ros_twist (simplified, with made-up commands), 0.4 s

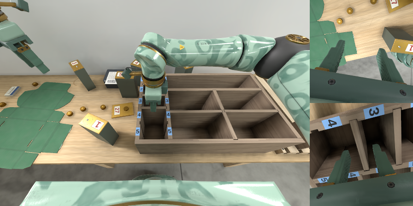R 402 6 189, 0 1 -100, 100 0 0, 41. L 453 378 328, 0 -1 -100, -47 -88 1, 58. Base. Head 0 54. Camera 150 0 547, 58 0 -81, 0 -100 0

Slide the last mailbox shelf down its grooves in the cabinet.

right_twist: {linear: {x: -0.002, y: 0.001, z: 0.043}, angular: {x: 0.00, y: 0.02, z: 0.02}}
right_gripper: {position: 0.041}
left_twist: {linear: {x: 0.000, y: 0.000, z: 0.000}, angular: {x: 0.00, y: 0.00, z: 0.00}}
left_gripper: {position: 0.058}
cmd_vel: {linear: {x: 0.000, y: 0.000}, angular: {z: 0.000}}
head: {pan: 0.00, tilt: 0.00}
